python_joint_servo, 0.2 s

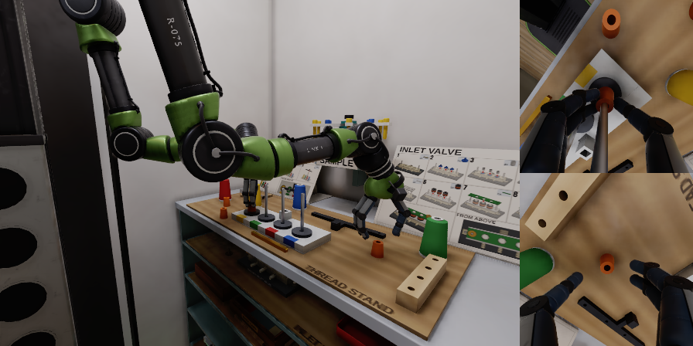R joints 17 7 91 -15 -60 -157, 547 -392 76, 0 0 -100, -79 61 0, 66, tips 0 -42 145, 12 41 147, -12 41 147. L joints -37 5 94 -37 -88 -108, 461 14 76, -3 0 -100, 79 61 -2, 18, tips 0 18 146, 12 -17 147, -12 -17 146. Torso joints 757. Base. Camera -43 -630 327, 63 75 -18, 76 -64 -1
right.servo_j([0.304, 0.124, 1.581, -0.254, -1.052, -2.740])
right.gripper.move(0.066)
right.move_thumb(0.000, -0.042, 0.145)
right.move_index(0.012, 0.041, 0.147)
right.move_middle(-0.012, 0.041, 0.147)
left.servo_j([-0.647, 0.083, 1.634, -0.652, -1.534, -1.885])
left.gripper.move(0.018)
left.move_thumb(0.000, 0.018, 0.146)
left.move_index(0.012, -0.017, 0.147)
left.move_middle(-0.012, -0.017, 0.146)
torso.move(0.757)
base.move(0.000, 0.000, 0.000)

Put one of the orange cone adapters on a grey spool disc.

right.move_middle(-0.012, 0.042, 0.147)
left.servo_j([-0.647, 0.083, 1.636, -0.652, -1.534, -1.886])
left.gripper.move(0.025)
left.move_thumb(0.000, 0.022, 0.146)
left.move_index(0.012, -0.021, 0.147)
left.move_middle(-0.012, -0.021, 0.146)
